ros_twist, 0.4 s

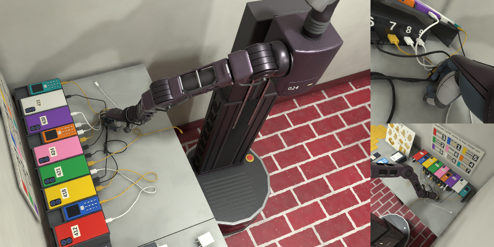R -144 -587 1, 4 -31 -95, -76 -63 17, 6, tips 14 26 91, 15 52 92, 6 37 62, -8 34 55, -18 33 50. Base. Camera 716 -735 1450, -46 27 -84, 32 94 12

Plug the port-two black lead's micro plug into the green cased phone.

twist: {linear: {x: 0.000, y: 0.000, z: -0.007}, angular: {x: 0.13, y: -0.12, z: 0.00}}
gripper: {position: 0.007}
thumb: {thumb_x: 0.000, thumb_y: 0.000, thumb_z: 0.000}
index: {index_x: 0.000, index_y: 0.000, index_z: 0.000}
middle: {middle_x: 0.000, middle_y: 0.000, middle_z: 0.000}
ring: {ring_x: 0.000, ring_y: 0.000, ring_z: 0.000}
little: {little_x: 0.000, little_y: 0.000, little_z: 0.000}
cmd_vel: {linear: {x: 0.000, y: 0.000}, angular: {z: 0.000}}
